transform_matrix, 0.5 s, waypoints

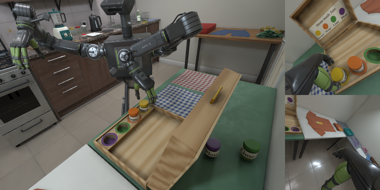R 341 -403 296, 0 0 -100, 100 0 0, 96, tips 15 -12 123, 21 106 124, 4 106 125, -13 107 122, -28 104 102. L 396 100 90, 0 -1 -100, -60 -80 0, 64, tips 15 -7 124, 24 -86 125, 6 -86 125, -9 -40 64, -21 -39 57. Base. Camera 964 151 505, -82 -9 -56, -5 100 -8
right matrix: 0.000 1.000 -0.001 0.341 1.000 0.000 0.002 -0.403 0.002 -0.001 -1.000 0.296; gripper: 0.096; thumb: 0.015 -0.012 0.123; index: 0.021 0.106 0.124; middle: 0.004 0.106 0.125; ring: -0.013 0.107 0.122; little: -0.028 0.104 0.102
left matrix: 0.798 -0.603 -0.001 0.396 -0.603 -0.798 -0.005 0.100 0.003 0.005 -1.000 0.090; gripper: 0.064; thumb: 0.015 -0.007 0.124; index: 0.024 -0.086 0.125; middle: 0.006 -0.086 0.125; ring: -0.009 -0.040 0.064; little: -0.021 -0.039 0.057
base: 0.000 0.000 0.000

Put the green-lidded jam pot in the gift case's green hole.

right matrix: 0.000 1.000 -0.002 0.341 1.000 0.000 0.002 -0.403 0.002 -0.002 -1.000 0.297
left matrix: 0.573 -0.820 0.005 0.409 -0.818 -0.571 0.072 0.197 -0.056 -0.046 -0.997 0.118; gripper: 0.065; index: 0.024 -0.087 0.125; ring: -0.009 -0.040 0.066; little: -0.021 -0.039 0.059
